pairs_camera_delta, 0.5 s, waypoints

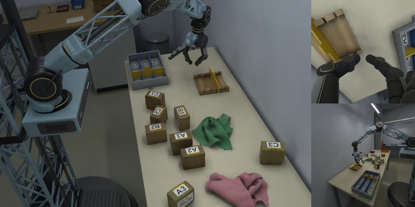R 206 -228 1699, -4 76 65, -95 -23 22, 12, tips 0 -19 176, 30 124 157, 0 17 178, -30 121 161. Camera 1019, -9 -78 -61

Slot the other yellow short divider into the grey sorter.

position x=+110 y=+37 z=-15 rotation rx=-2.2 ry=-19.8 rz=-15.6 grip=-1 thumb thumb_x=+0 thumb_y=+1 thumb_z=+0 index index_x=+0 index_y=+0 index_z=+0 middle middle_x=+0 middle_y=+0 middle_z=+0 ring ring_x=+0 ring_y=+4 ring_z=-4
